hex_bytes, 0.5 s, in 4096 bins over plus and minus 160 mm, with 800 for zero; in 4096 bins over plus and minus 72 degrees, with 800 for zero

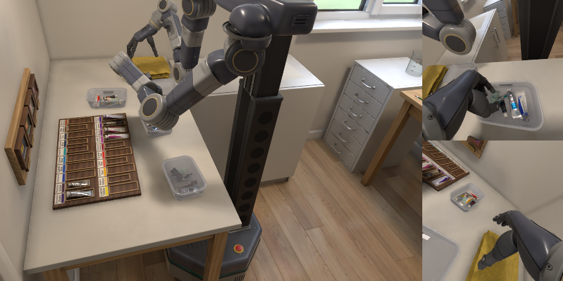R -252 651 1400, 0 100 0, -95 0 -31, 96, tips 15 -12 123, 21 106 124, 4 106 125, -13 107 122, -28 104 102. L -161 736 1090, 11 98 -19, -63 -8 -77, 12, tips 15 -28 124, 15 -66 126, 7 -44 74, -10 -40 66, -22 -39 60. Base. Camera 804, 6 63 78, 100 -9 0

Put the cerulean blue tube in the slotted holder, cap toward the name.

80080080080080080000080080080080080080080080080080080080080080080081180B7BA800800800E0B800800800800800800800800800800800800800800800800800800
